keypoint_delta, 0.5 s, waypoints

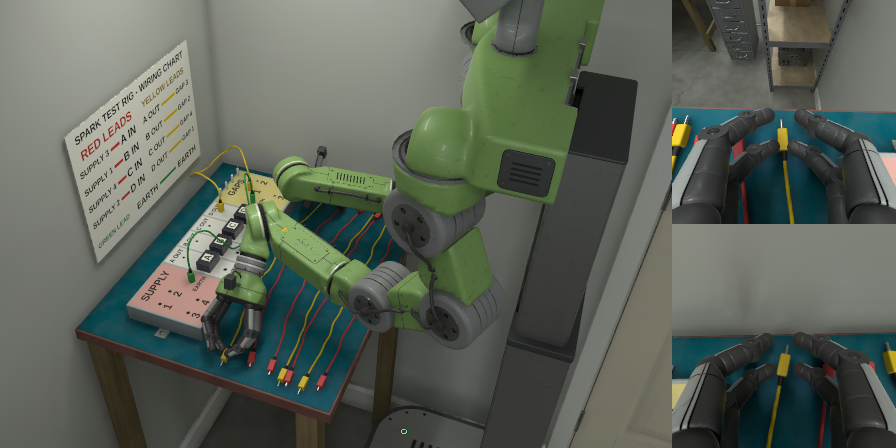R -2 1064 1401, 28 65 71, 93 -1 -36, 18, tips 18 -17 147, 18 17 147, -18 17 147, -18 -17 146. L -195 1065 899, -27 65 -71, -93 0 36, 19, tips 18 18 146, 18 -17 147, -18 -12 144, -18 12 144. Base. Camera 1092, 1 64 77, 100 -2 0

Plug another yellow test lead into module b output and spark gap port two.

R500500500504500499496500502t500500501i500500500m500483493r500517493 L500500500500500500500500500t500500500i500500500m500515493r500486493 B500500500
